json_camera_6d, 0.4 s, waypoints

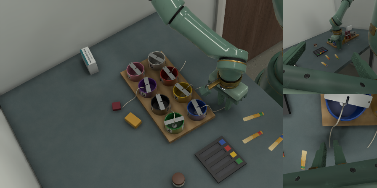R 262 31 1182, 8 58 81, -67 -58 47, 18. L 596 -64 954, -98 9 15, 9 -51 86, 110. Camera 1043, -10 -55 -83
{"right": {"position": [0.262, 0.031, 1.182], "rotation": [-0.740, 0.581, -0.338, -0.667, -0.575, 0.473], "gripper": 0.018}, "left": {"position": [0.596, -0.064, 0.954], "rotation": [-0.152, -0.855, -0.495, 0.088, -0.511, 0.855], "gripper": 0.110}}

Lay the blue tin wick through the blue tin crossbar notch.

{"right": {"position": [0.262, 0.037, 1.192], "rotation": [-0.738, 0.592, -0.323, -0.668, -0.579, 0.467], "gripper": 0.018}, "left": {"position": [0.596, -0.064, 0.954], "rotation": [-0.151, -0.855, -0.495, 0.088, -0.511, 0.855], "gripper": 0.110}}
